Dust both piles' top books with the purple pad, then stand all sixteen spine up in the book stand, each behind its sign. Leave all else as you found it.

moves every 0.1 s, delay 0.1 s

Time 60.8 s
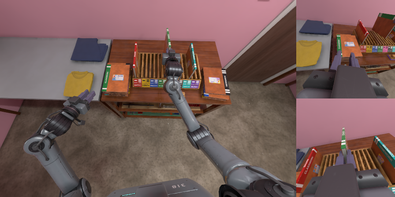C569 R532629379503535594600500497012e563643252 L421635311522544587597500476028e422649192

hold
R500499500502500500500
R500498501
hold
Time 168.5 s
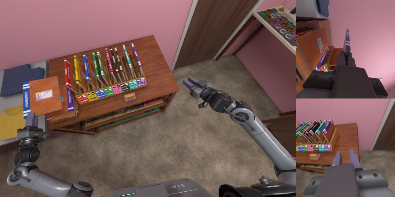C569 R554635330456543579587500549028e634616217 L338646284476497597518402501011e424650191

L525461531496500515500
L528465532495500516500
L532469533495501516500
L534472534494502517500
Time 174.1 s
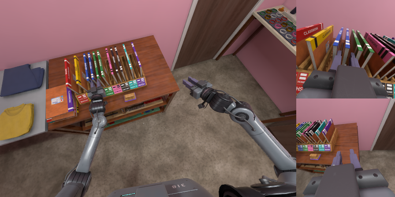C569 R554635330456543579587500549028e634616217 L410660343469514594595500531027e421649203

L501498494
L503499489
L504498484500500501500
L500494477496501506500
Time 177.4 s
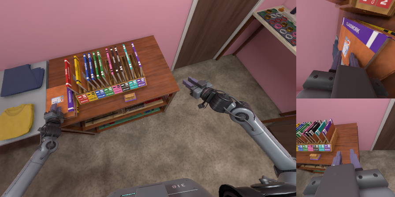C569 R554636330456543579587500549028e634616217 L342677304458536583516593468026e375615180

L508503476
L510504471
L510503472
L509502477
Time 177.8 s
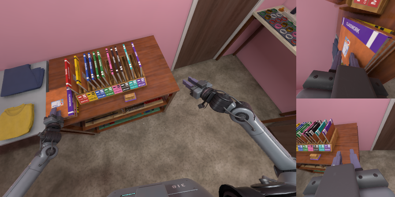C569 R554636330456543579587500549028e634616217 L344677295457536583516593468026e374611174

L507495483
L507488487500500500500
L516489485503500501500
L528497480505500502500
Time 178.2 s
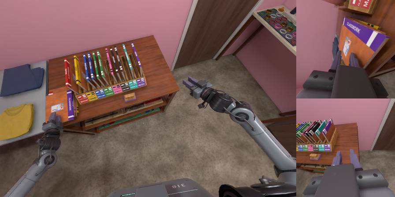C569 R554636330456543579587500549028e634616217 L347675287458536583516593467027e372605169

L536502475505500502500
L535504475507500503500
L524511481511500506500
L515519488515501507500
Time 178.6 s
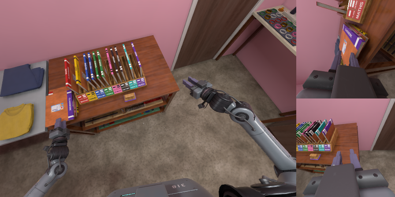C569 R554635330456543579587500549028e634616217 L359675279457530585514595473027e378609161

L508522498516501508500
L502520506515501508500
L497512517510501505500
L493504523
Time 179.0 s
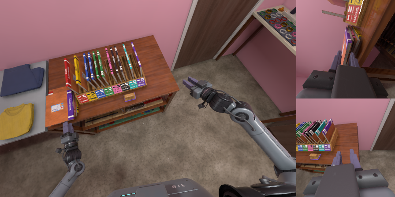C569 R554636330456543579587500549028e634616217 L365683275455506589503600494027e393627162

L492500520
L495500513
hold
L500500501
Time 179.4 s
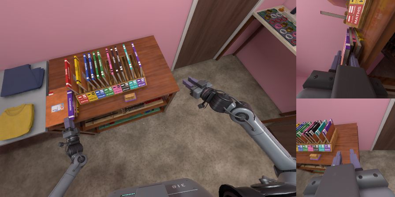C569 R554636330456543579587500549028e634616217 L362684284456499590500600501027e395632169

hold
hold
L500500500500500500472
hold
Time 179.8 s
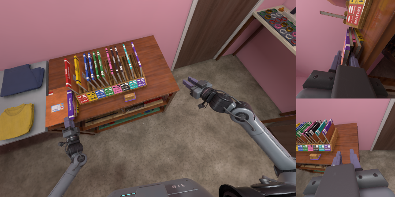C569 R554636330456543579587500549028e634616217 L362684284456500590500600500027e395632169

hold
hold
hold
hold
L500498500
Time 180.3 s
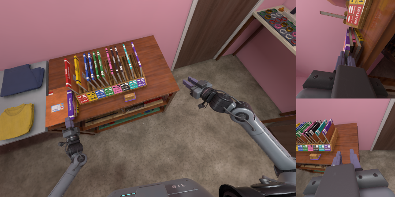C569 R554636330456543579587500549028e634616217 L362684284456500590500600500011e395632169

L500490500
L500479502501500498500
L501464507503500494500
L503452513505500490500
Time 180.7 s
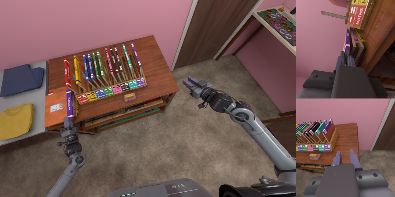C569 R554635330456543579587500549028e634616217 L362682284456501590501600499011e392629167

L505447517506501487500e478477496
L506448517507501486500e479478499
L505448517507501486500
L506448517507501486500
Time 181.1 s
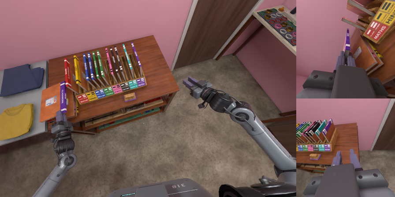C569 R554635330456543579587500549028e634616217 L364662290457506590520598504011e383618164

L508449518507501485500
L510451520507501485500
L515454522506501486500
L520457525506500486500
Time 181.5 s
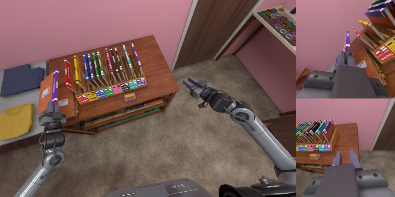C569 R554635330456543579587500549028e634616217 L368640297459509591544589511011e376610166

L525460527506500486500e499512523
L529465529506500486500e503518528
L532469530505500487500
L535473531505500488500
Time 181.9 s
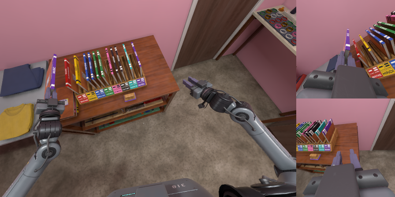C569 R554635330456543579587500549028e634616217 L379621310461514591565574517011e375614175

L537477532504500488500
L538479533504500489500
L539482533504500490500
L541485532503500490500
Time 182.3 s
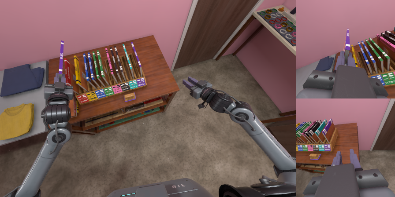C569 R554636330456543579587500549028e634616217 L393612322463518591577560520011e385629195

L542487532503499490500
L542488532504499491500
L542489532503500491500
L542489532503500491500e535497550
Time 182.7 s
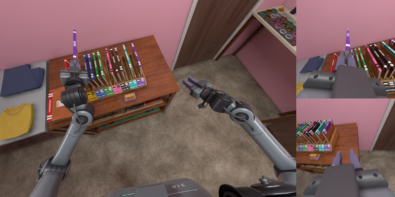C569 R554636330456543579587500549028e634616217 L413606338465521591586545523011e402637221

L543489531503500491500e536493547
L543490531502500491500e538491542
L542490531502499491500e540488537
L542490531503499491500e541487532
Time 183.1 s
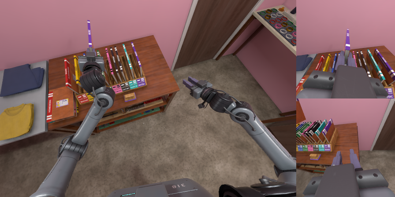C569 R554635330456543579587500549028e634616217 L430602350467524591591533524011e418634242

L542490531503500491500e540486528
L542490531502500491500e540484525
L542490531502500490500e541482522
L542493531502499490500e540481519
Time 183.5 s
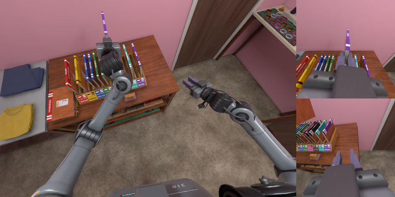C569 R554635330456543579587500549028e634616217 L451597366470528591595517526011e436628256

L540503528502499491500
L536514525502499492500
L526531516501499494500
L516544507500499496500
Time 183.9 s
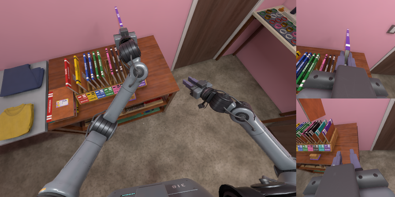C569 R554635330456543579587500549028e634616217 L469599379472530591596503528011e453621261

L507553501499498498500
L502553497499498500500
L500545496499499500500
L500533497
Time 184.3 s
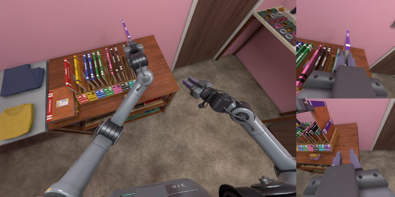C569 R554635330456543579587500549028e634616217 L474620380471533590595500531011e458625256

L499517499
hold
hold
L501507499502500501500
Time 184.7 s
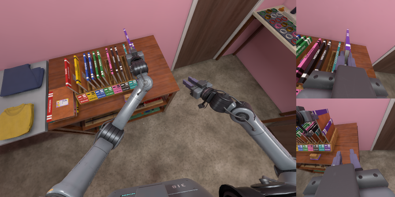C569 R554635330456543579587500549028e634616217 L473629379471534589595500531011e458628253

L502516496504499502500
L504523487509499503500e494514485
L507525479513500504500
L507527476515500505500
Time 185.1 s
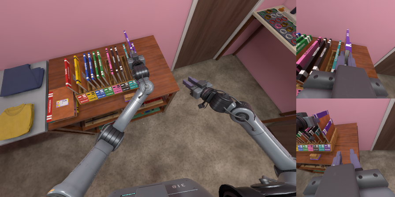C569 R554635330456543579587500549028e634616217 L475635377470528591595500532011e457631250

L508526476514501505500
L508518477509500503500
L507510479504500501500
L504513490500500500500
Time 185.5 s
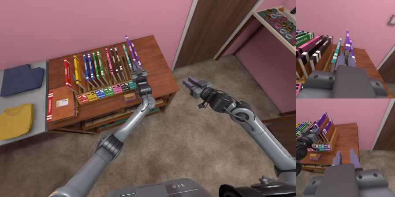C569 R554635330456543579587500549028e634616217 L478646366469508595595500531011e456639240

L499522502497500499500
L498528508494500498500
L497528509495500498500
L498517506
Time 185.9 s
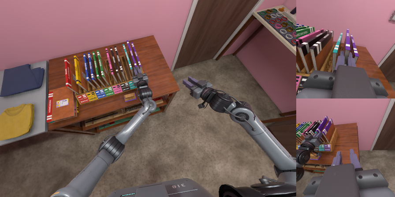C569 R554635330456543579587500549028e634616217 L478655365469511594595500531011e458639239

L499504503
hold
hold
L499500500500500500516
L500500500
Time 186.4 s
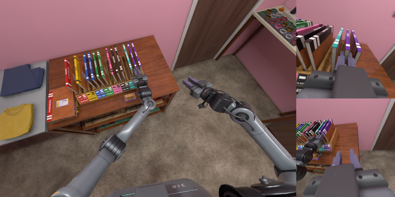C569 R554635330456543579587500549028e634616217 L478659367469514594595500531011e459638240

L500501499
L500500498
L501500497
L501500497
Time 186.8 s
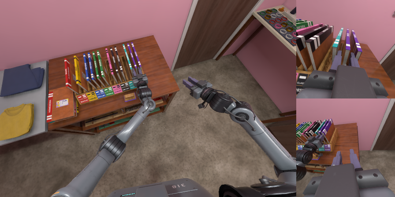C569 R554635330456543579587500549028e634616217 L478659366469514594595500531027e459638240

L501500496
L502499494
L504498489
L504498484
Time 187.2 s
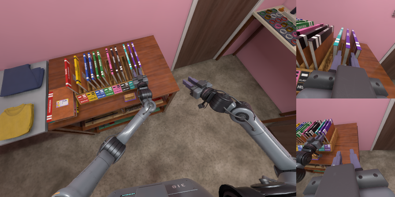C569 R554635330456543579587500549028e634616217 L479659364469514594595500531027e459639238

L497501477498499497500e488511484
L486504472496498494500
L470509474493498491500
L458514479490497488500
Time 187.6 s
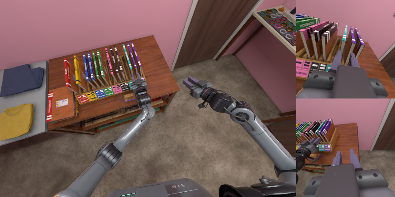C569 R554635330456543579587500549028e634616217 L475660353469520593594495533027e454644231

L453516481489497486500
L453516482489497486500
L452515481490496486500e471505476
L452514481491496485500e472504475
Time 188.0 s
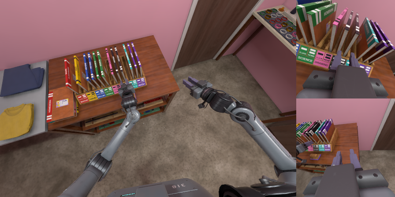C569 R554635330456543579587500549028e634616217 L457666346470539587591483538027e442649219

L451513481492496485500e475503472
L452512480494496486500
L452510480497496486500
L452509481499496486500
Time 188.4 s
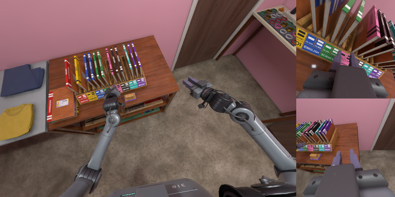C569 R554636330456543579587500549028e634616217 L433672336477556580582467547027e431651207

L452507482500495486500
L452505482501495486500
L452504482503495486500
L452504481504494487500
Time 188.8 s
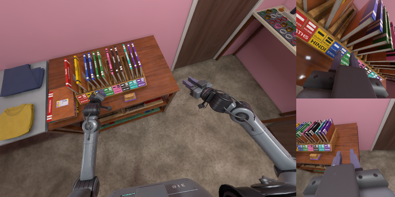C569 R554636330456543579587500549028e634616217 L412675328483560579569450553027e430651196

L451503481505494487500e496500491
L451502482507494486500e491499494
L450501482508493487500
L451500482508493487500
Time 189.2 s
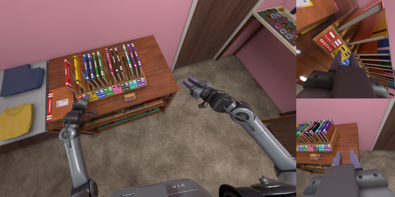C569 R554635330456543579587500549028e634616217 L390676319487555582551433553027e429651191

L451500483508493487500
L450499483508493487500
L450499482508493487500
L450499482508492487500
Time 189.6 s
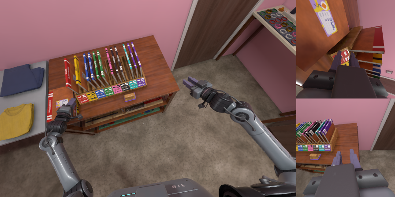C569 R554635330456543579587500549028e634616217 L371676312488548587534420549027e423650191

L451500483508492487500
L453501484508493487500
L463505489507494487500
L476510496505495487500
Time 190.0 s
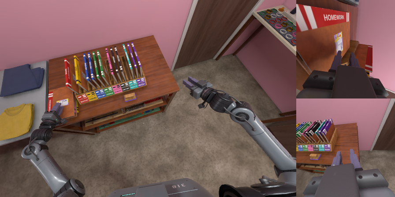C569 R554635330456543579587500549028e634616217 L347676304487538591508408540027e415647193

L490513500502497491500
L497512502500499495500
L500508501
hold
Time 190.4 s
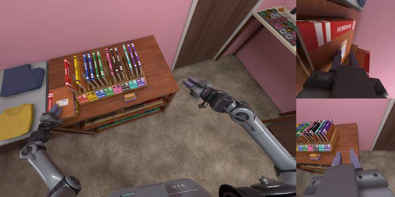C569 R554635330456543579587500549028e634616217 L342680304489536592495407536026e410646196

hold
L503504492
L505503484
L507504478
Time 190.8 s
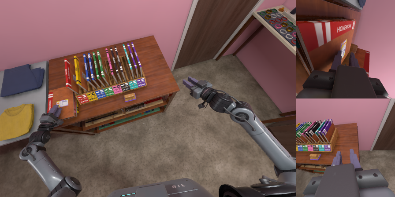C569 R554635330456543579587500549028e634616217 L343680302488536592496407536027e411646195

L508502477
L506495482
L504488487500500500500
L498489481502500501500
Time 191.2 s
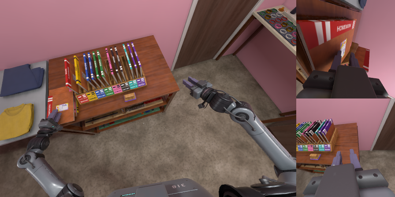C569 R554635330456543579587500549028e634616217 L345680294489537592495407537027e414647189

L494496470503500501500
L493500463504500500500
L493501463505500500500
L493501464505500501500
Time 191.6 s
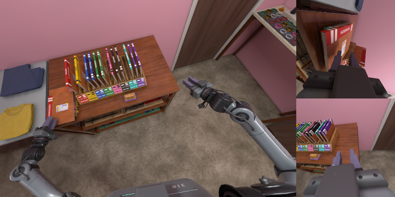C569 R554635330456543579587500549028e634616217 L343677280488532594496405532027e416646181

L493503466505500501500
L493512473510500501500
L494520482516501502500
L497523495518500502500
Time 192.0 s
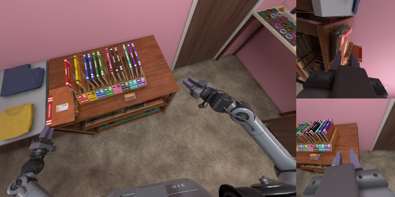C569 R554635330456543578587500549028e634616217 L340679268488523597497403522027e415645175

L497519505517500502500
L495511516510500502500
L492503522
L494501520
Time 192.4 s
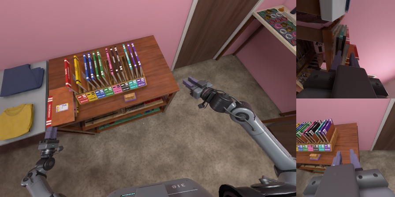C569 R554635330456543579587500549028e634616217 L338687269488500599500400500027e405642182

L497501513
L499501506
hold
hold
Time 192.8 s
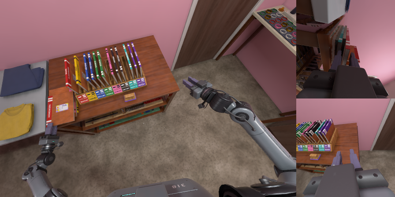C569 R554635330456543579587500549028e634616217 L336687276488500599501400500027e402641186

hold
hold
hold
L500501499
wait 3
L500500500500500500472
hold
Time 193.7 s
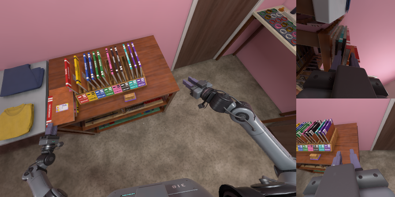C569 R554635330456543579587500549028e634616217 L336688275488500599500400500027e402641186

hold
hold
hold
hold
L500496501
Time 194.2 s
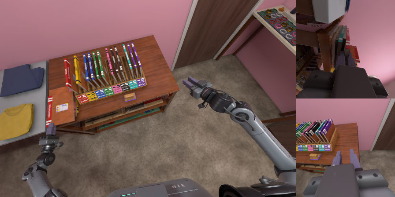C569 R554635330456543579587500549028e634616217 L336687275488500599500400500011e402641186

L500486501
L500471504500499504500
L498456508500499510500
L498448512499500515500
